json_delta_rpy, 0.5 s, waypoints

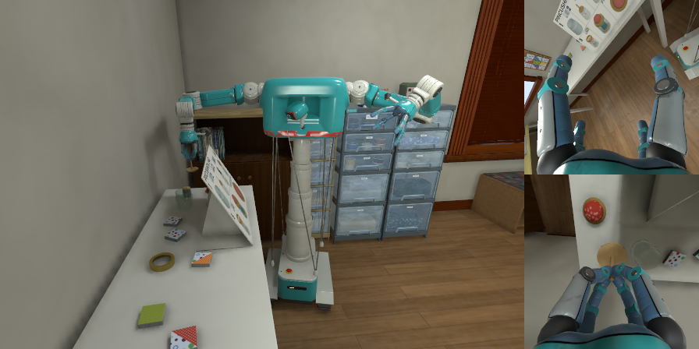R 403 -502 203, -1 1 -100, 89 -46 -1, 2, tips 0 -6 123, 7 0 123, 0 10 123, -9 0 123. L 484 302 358, 26 -69 -67, -96 -27 -10, 126, tips 0 73 123, 73 0 123, 0 -73 123, -73 0 123. Base. Camera 1549 1 562, -93 -14 -35, -14 99 -2

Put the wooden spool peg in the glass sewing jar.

{"right": {"position": {"x": 127.3, "y": -30.9, "z": -42.0}, "rotation": {"roll": -0.5, "pitch": -0.2, "yaw": 0.0}, "grip": 0.00, "thumb": {"thumb_x": 0.0, "thumb_y": 11.5, "thumb_z": -6.3}, "index": {"index_x": -14.0, "index_y": 1.0, "index_z": -9.0}, "middle": {"middle_x": -1.0, "middle_y": -18.0, "middle_z": -11.0}, "ring": {"ring_x": 18.0, "ring_y": 1.0, "ring_z": -12.0}}, "left": {"position": {"x": 0.3, "y": 0.1, "z": -0.1}}, "base": {"forward": 0.2, "left": 0.0, "turn_left": 0.0}}
